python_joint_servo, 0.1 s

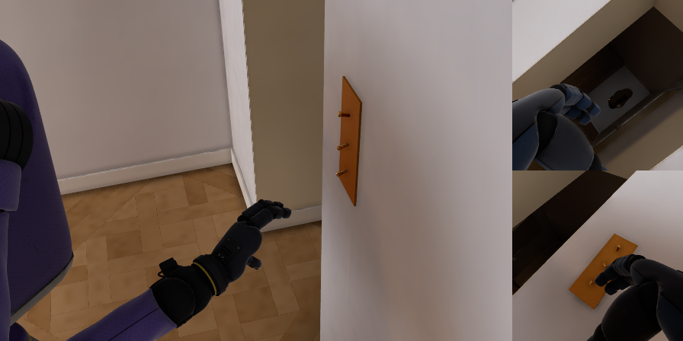R joints -40 18 24 119 61 13 -31, 331 -472 941, 79 -24 -57, 54 -18 82, 83, tips 17 -11 104, 26 92 107, 7 92 107. L joints 36 15 -13 128 52 -57 88, 468 67 1289, 5 -100 8, -100 -5 -1, 83, tips 17 11 104, 26 -92 107, 7 -92 107. Torso joints 405. Camera -302 -891 1709, 64 43 -64, 53 -85 -5
right.servo_j([-0.701, 0.308, 0.413, 2.077, 1.060, 0.221, -0.537])
right.gripper.move(0.083)
right.move_thumb(0.017, -0.011, 0.104)
right.move_index(0.026, 0.092, 0.107)
right.move_middle(0.007, 0.092, 0.107)
left.servo_j([0.623, 0.258, -0.223, 2.234, 0.907, -0.993, 1.532])
left.gripper.move(0.083)
left.move_thumb(0.017, 0.011, 0.104)
left.move_index(0.026, -0.092, 0.107)
left.move_middle(0.007, -0.092, 0.107)
torso.move(0.405)

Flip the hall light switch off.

right.servo_j([-0.724, 0.326, 0.402, 2.071, 1.053, 0.256, -0.516])
right.move_middle(0.007, 0.092, 0.106)
left.servo_j([0.623, 0.258, -0.224, 2.232, 0.907, -0.993, 1.532])
